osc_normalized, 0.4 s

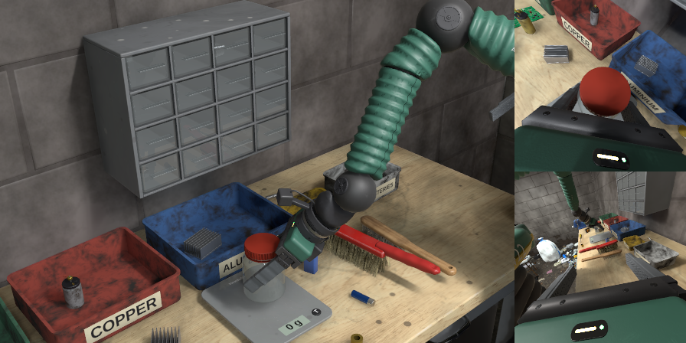R 355 -49 224, 18 94 -30, 98 -19 -1, 110. L 495 610 91, 57 35 -75, 53 -85 1, 78. Camera -255 1265 839, 66 -58 -47, -67 -74 -3

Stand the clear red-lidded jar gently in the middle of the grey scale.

[0.000, 0.000, 0.000, 0.000, 0.000, 0.000, -1.00, -0.003, 0.001, -0.061, 0.000, 0.000, 0.000, -0.34]
